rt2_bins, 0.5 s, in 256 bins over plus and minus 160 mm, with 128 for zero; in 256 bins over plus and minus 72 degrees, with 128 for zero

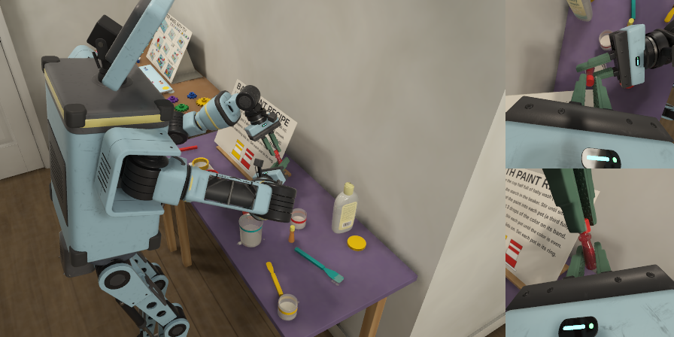R 558 -22 184, 86 51 4, 42 -75 51, 19. L 531 -8 234, 28 -40 -87, -95 -2 -30, 14. Base. Camera -166 -1076 1127, 39 69 -61, 87 -49 0

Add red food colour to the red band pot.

0 128 128 128 128 128 128 232 128 128 128 140 116 97 234 128 128 128
